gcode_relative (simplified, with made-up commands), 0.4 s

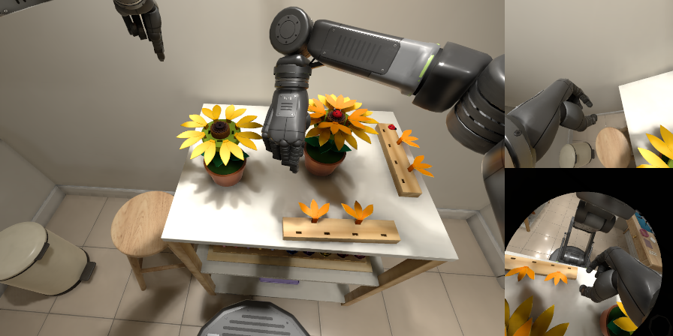R 408 -57 989, -4 -21 -98, -97 26 -1, 16, tips 14 25 124, 15 69 126, 6 43 75, -10 40 66, -22 39 59. L 622 264 1093, 0 0 -100, -94 -35 0, 8, tips 15 -31 125, 16 -63 125, 7 -44 74, -10 -41 66, -21 -39 59. Base. Head 5 49. Camera 97 8 1359, 61 5 -79, 8 -100 0

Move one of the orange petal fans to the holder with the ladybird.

T1 G91 G1 X-8.9 Y-30.0 Z-9.8 A-0.8 B0.2 C15.5 S16.3
T2 G91 G1 X0.0 Y0.0 Z0.0 A0.0 B0.0 C0.0 S7.3
